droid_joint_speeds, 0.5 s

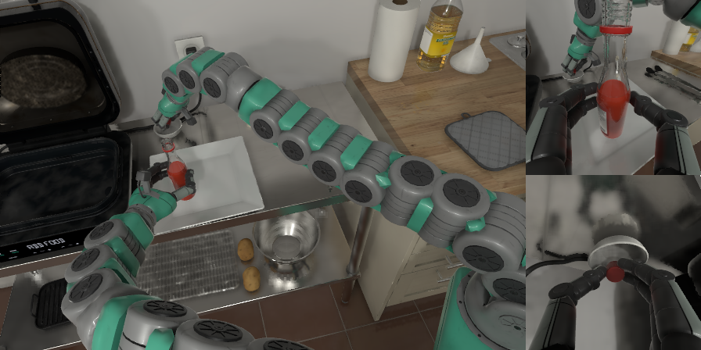R joints 8 29 0 -4 0 26 -86, 994 -343 45, 54 -7 -84, 19 98 4, 16, tips 0 -17 145, 12 14 146, -12 18 147. L joints -38 16 29 14 48 22 -24, 770 -131 138, 23 -94 -24, -97 -23 -2, 38, tips 0 28 145, 12 -27 146, -12 -27 146. Camera 303 233 746, 36 -55 -76, -88 -48 -7

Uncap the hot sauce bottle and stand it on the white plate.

[-0.02, -0.01, 0.01, 0.03, 0.00, -0.04, 0.00, 0.99, 0.000, 0.000, 0.000, 0.000, 0.000, 0.000, 0.000, 0.000, 0.000, 0.00, 0.00, 0.00, 0.00, 0.00, 0.00, 0.00, 0.82, 0.000, 0.000, 0.000, 0.000, 0.000, 0.000, 0.000, 0.000, 0.000]
